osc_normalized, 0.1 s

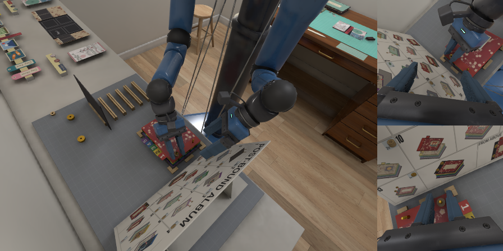R 450 181 75, 15 59 -79, 97 -25 0, 28. L 399 253 197, 56 -32 -76, -76 -56 -32, 94. Base. Camera 651 390 670, -43 -37 -82, -74 67 8

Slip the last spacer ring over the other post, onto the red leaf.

[0.002, -0.002, 0.030, 0.000, 0.000, 0.000, 0.41, 0.000, 0.000, 0.000, 0.000, 0.000, 0.000, -1.00, 0.000, 0.000, 0.000]
